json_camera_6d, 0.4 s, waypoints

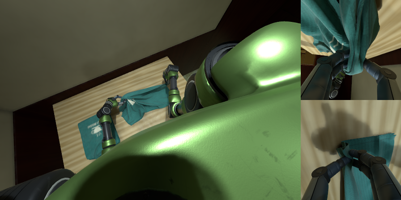R 167 -170 1014, 11 54 84, 46 72 -52, 0, tips 0 -8 144, 12 4 146, -12 5 146. L -235 -2 895, 59 -18 79, -61 -73 29, 6, tips 0 19 145, 12 -4 146, -12 -4 147. Base. Camera 975, 0 -36 -93
{"right": {"position": [0.167, -0.170, 1.014], "rotation": [0.883, -0.439, 0.167, 0.457, 0.721, -0.521], "gripper": 0.000, "thumb": [0.000, -0.008, 0.144], "index": [0.012, 0.004, 0.146], "middle": [-0.012, 0.005, 0.146]}, "left": {"position": [-0.235, -0.002, 0.895], "rotation": [-0.528, 0.655, 0.540, -0.613, -0.734, 0.292], "gripper": 0.006, "thumb": [0.000, 0.019, 0.145], "index": [0.012, -0.004, 0.146], "middle": [-0.012, -0.004, 0.147]}, "base": [0.000, 0.000, 0.000]}

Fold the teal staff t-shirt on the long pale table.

{"right": {"position": [0.167, -0.170, 1.014], "rotation": [0.883, -0.439, 0.167, 0.457, 0.721, -0.521], "gripper": 0.000, "thumb": [0.000, 0.018, 0.127], "index": [0.012, -0.016, 0.134], "middle": [-0.012, -0.016, 0.134]}, "left": {"position": [-0.233, -0.005, 0.889], "rotation": [-0.528, 0.655, 0.541, -0.614, -0.734, 0.291], "gripper": 0.000, "thumb": [0.000, -0.009, 0.130], "index": [0.012, 0.019, 0.134], "middle": [-0.012, 0.018, 0.134]}, "base": [0.000, 0.000, 0.000]}
